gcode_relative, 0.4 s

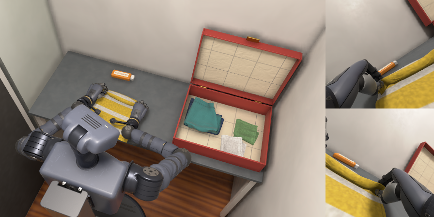R 589 0 31, 69 5 -72, 72 -7 69, 1, tips 16 41 123, 20 59 126, 5 55 126, -13 49 122, -27 51 109. L 610 216 41, 63 -19 -75, -75 7 -65, 0, tips 12 -41 123, 18 -56 126, 3 -55 125, -13 -48 122, -28 -50 110. Base. Camera -316 -332 1484, 54 12 -83, 31 -95 7

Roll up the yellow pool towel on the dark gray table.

T1 G91 G1 X0.0 Y0.0 Z0.0 A0.0 B0.0 C0.0 S0.5
T2 G91 G1 X-6.9 Y0.6 Z-6.7 A-0.1 B-2.5 C-0.1 S0.0
